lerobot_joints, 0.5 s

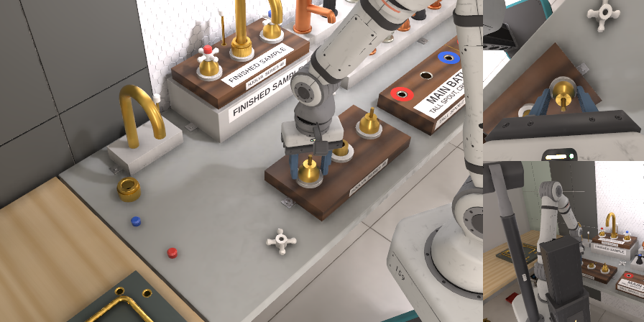R joints 58 14 137 0 30 43, 243 -294 55, 0 1 -100, 98 -19 -1, 52. Torso joints 433. Base. Camera 620 414 894, -22 -67 -71, -94 34 -3
{"j1.pos": 58.1, "j2.pos": 14.0, "j3.pos": 136.6, "j4.pos": 0.0, "j5.pos": 29.8, "j6.pos": 43.1, "grip.pos": 47, "t1.pos": 433.0, "forward.pos": 0.0, "left.pos": 0.0, "turn_left.pos": 0.0}

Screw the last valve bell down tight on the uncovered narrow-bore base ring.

{"j1.pos": 58.2, "j2.pos": 13.9, "j3.pos": 136.7, "j4.pos": 0.0, "j5.pos": 29.7, "j6.pos": -22.5, "grip.pos": 47, "t1.pos": 433.0, "forward.pos": 0.1, "left.pos": 0.0, "turn_left.pos": 0.0}
